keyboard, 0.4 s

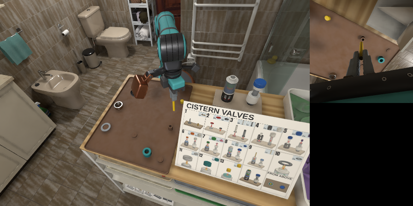R 22 505 479, 0 100 0, 34 0 -94, 9. Base. Camera 737, -8 74 66, 99 11 0

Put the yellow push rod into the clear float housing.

> d78 r32 w38 q30 x8
